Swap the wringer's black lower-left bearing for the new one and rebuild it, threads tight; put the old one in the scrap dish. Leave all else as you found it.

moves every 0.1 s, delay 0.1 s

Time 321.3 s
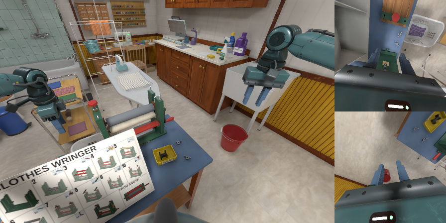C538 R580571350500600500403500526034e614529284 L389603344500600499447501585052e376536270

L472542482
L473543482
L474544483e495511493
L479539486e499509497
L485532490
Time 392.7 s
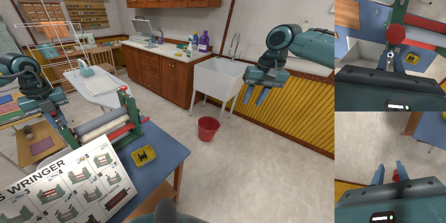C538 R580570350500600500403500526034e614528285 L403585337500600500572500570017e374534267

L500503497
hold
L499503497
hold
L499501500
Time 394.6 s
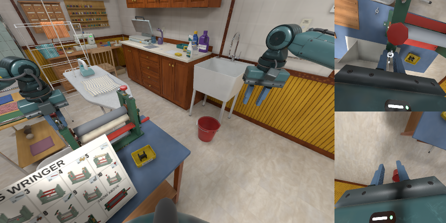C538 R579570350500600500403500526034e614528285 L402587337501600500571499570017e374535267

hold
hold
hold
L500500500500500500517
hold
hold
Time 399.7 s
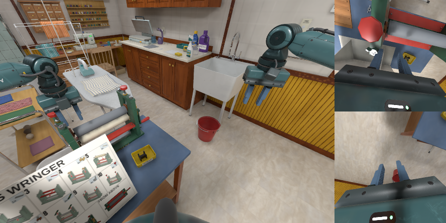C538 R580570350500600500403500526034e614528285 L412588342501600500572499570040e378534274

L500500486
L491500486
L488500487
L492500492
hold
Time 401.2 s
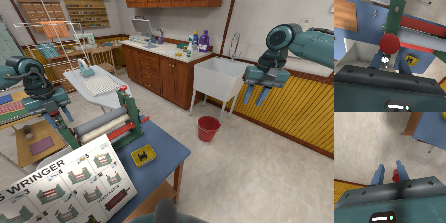C538 R580570350500600500403500526034e614528285 L402588344501600500571499570040e377535271

L514499515
L515500510
L514500502
L517500489
L520500480
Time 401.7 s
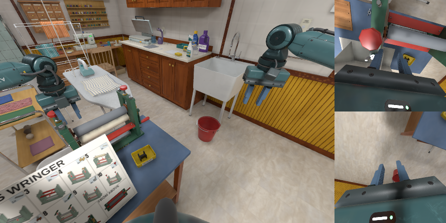C538 R580570350500600500403500526034e614528284 L409588345501600500572499570040e379534275

L513500481
L504500486
L493500486
L486500485
L485500490
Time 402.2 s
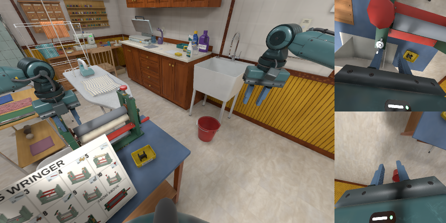C538 R580570350500600500403500526034e614528284 L409588336501600500571499570040e375535269

L486501498
L483501511e501496501
L480501518500500500492
L490500508
L502500493500500500488
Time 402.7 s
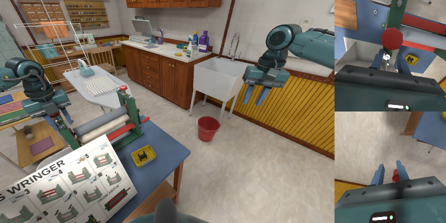C538 R580570350500600500403500526034e614528284 L402589339501600500572499570032e375535268

L503499490
L501499495
hold
hold
L500501499500500500476
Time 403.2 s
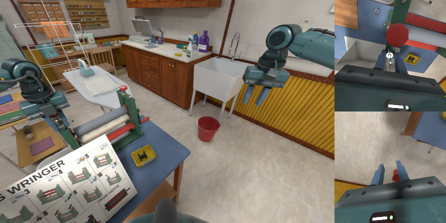C538 R580570350500600500403500526034e614528284 L402589337501600501571499570024e374535266

L500500499
hold
hold
L500500500500502500500
L500500500500508500500
L500500500500515500500
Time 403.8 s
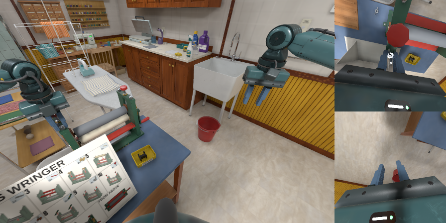C538 R580570350500600500403500526034e614528284 L402589337501600501573499568015e374535266

L500500500500519500500
L500500500500519500500
L500500500500519500500
L500500500500519500500
L500500500500519500500
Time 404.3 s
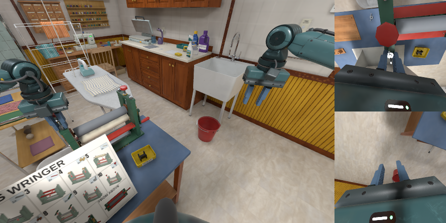C538 R580570350500600500403500526034e614528284 L402589337501600501592499539015e374536266

L500500500500519500500
L500500500500519500500
L500500500500519501500
L500500500500515501500
L500500500500511500500
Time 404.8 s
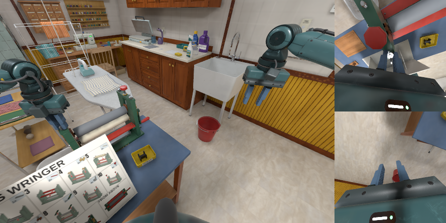C538 R580570350500600500403500526034e614528284 L402589337501600501600499506016e374536266

L500500500500509500500
L500500500500508500500
L500500500500508500500
L500500500500508500500
L500500500500508500500
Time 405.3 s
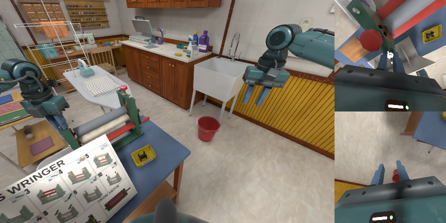C538 R580570350500600500403500526034e614528285 L402589337501600501600499493016e374536266

L500500500500508500500
L500500500500508500500
L500500500500500500500
hold
hold
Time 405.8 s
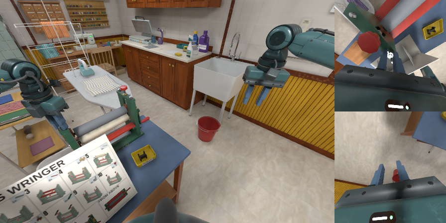C538 R580570350500600500403500526034e614528284 L402589337501600501599499487016e374536266

hold
hold
L500500500500499500514
hold
L500500500500500500500
hold
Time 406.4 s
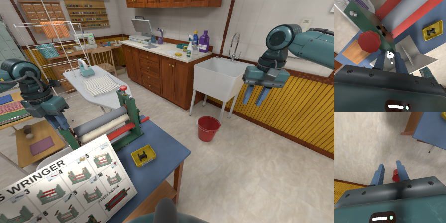C538 R580570350500600500403500526034e614528284 L402589337501600501599499488030e374536266

hold
L500492500
L500480500
L498475498500499500500
L494479495500497500500
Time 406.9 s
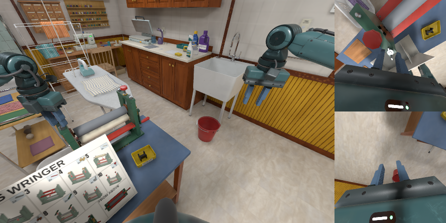C538 R580570350500600500403500526034e614528284 L402582336501600501599499488030e374535266

L486490491500496500500
L479503487500495500500
L473519486500493500500
L469533488499492500500
L469541492499491501500
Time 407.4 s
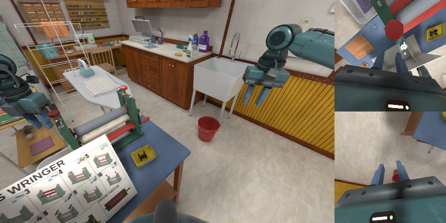C538 R580570350500600500403500526034e614528285 L388589330501600500600499502030e370538257

L472545496500491501500
L475546499500491500500
L477547502500491500500
L479548504500491501500e502507508
L480549506500491501503e505508514
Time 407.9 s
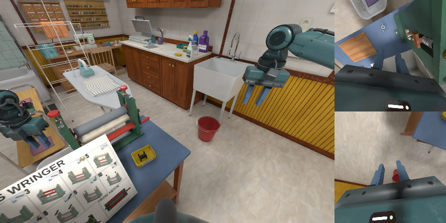C538 R580570350500600500403500526034e614528285 L376613330501600500598499518030e370543257

L481548508500491501500e507511518
L483548509500491500500
L484548510501491500500
L484548511501491501500
L487542510500493501500
